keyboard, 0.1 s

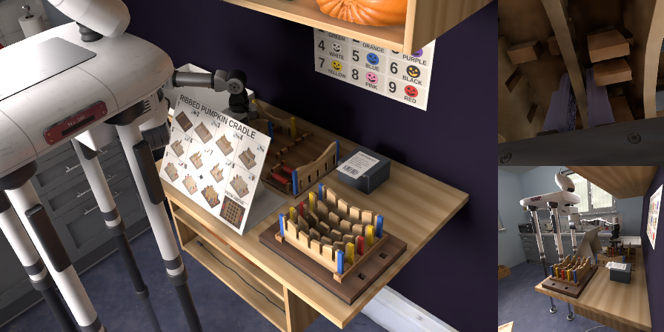R -130 1003 1440, 0 100 0, -73 0 -68, 12. Base. Camera 1034, -7 62 78, 99 11 0

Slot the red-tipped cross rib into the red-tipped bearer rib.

> x12
